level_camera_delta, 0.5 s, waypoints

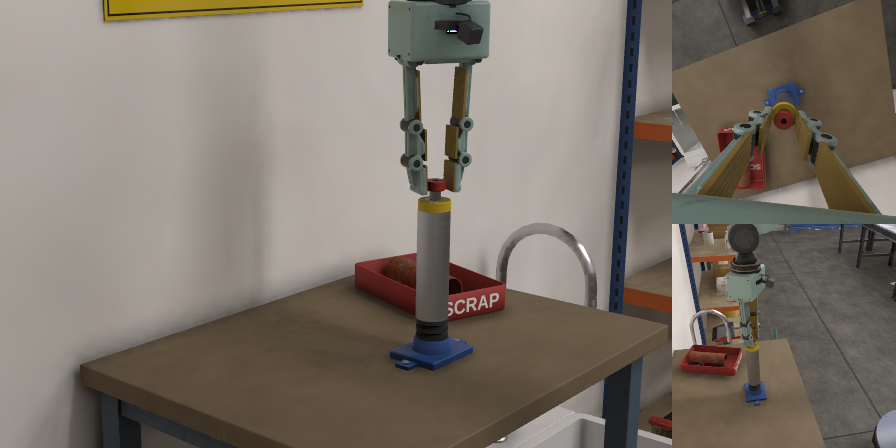R 140 307 1543, 0 100 0, -93 0 -37, 39. Camera 577, 0 24 97, 100 0 0

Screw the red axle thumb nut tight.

R500500500500471500500
